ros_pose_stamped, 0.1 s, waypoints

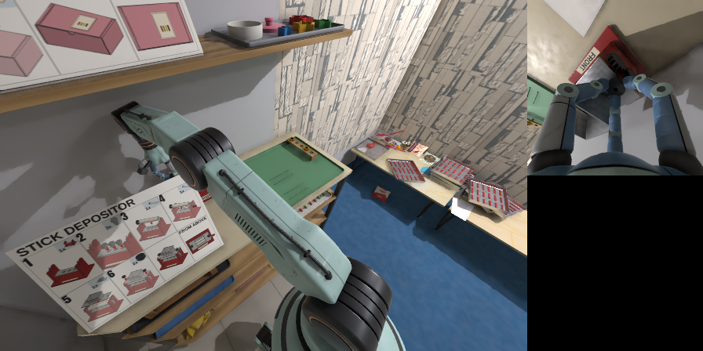R 649 44 997, -8 -13 -99, 99 9 -9, 20, tips 0 -18 145, 19 10 145, -12 7 144. Base. Camera 30 154 1542, 49 -48 -73, -69 -72 0
pose: {position: {x: 0.6488, y: 0.0443, z: 0.9967}, orientation: {x: 0.670, y: 0.739, z: -0.075, w: 0.012}}
gripper: {position: 0.0197}
thumb: {thumb_x: 0.0000, thumb_y: -0.0182, thumb_z: 0.1450}
index: {index_x: 0.0192, index_y: 0.0096, index_z: 0.1455}
middle: {middle_x: -0.0120, middle_y: 0.0068, middle_z: 0.1437}
base: {forward: 0.0000, left: 0.0000, turn_left: 0.000}

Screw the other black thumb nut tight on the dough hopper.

pose: {position: {x: 0.6476, y: 0.0457, z: 0.9983}, orientation: {x: 0.675, y: 0.734, z: -0.076, w: 0.013}}
gripper: {position: 0.0061}
thumb: {thumb_x: 0.0000, thumb_y: -0.0151, thumb_z: 0.1434}
index: {index_x: 0.0145, index_y: 0.0070, index_z: 0.1435}
middle: {middle_x: -0.0093, middle_y: 0.0045, middle_z: 0.1422}
base: {forward: -0.0003, left: -0.0006, turn_left: 0.000}
